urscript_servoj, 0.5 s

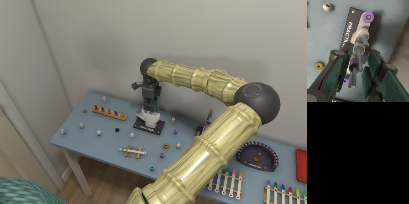R joints 119 46 50 105 -74 -68 -27, 739 -267 944, 0 0 -100, 96 -26 0, 26. Torso joints 631. Base. Camera -42 -338 1824, 67 5 -74, 8 -100 0
servoj([2.0836, 0.8097, 0.8678, 1.8274, -1.2960, -1.1904, -0.4641])
rq_move(195)
set_torso([0.631])
set_base([0.000, 0.000, 0.0000])

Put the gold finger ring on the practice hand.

servoj([2.1380, 0.7094, 0.9530, 1.7807, -1.1896, -1.2858, -0.4235])
rq_move(175)
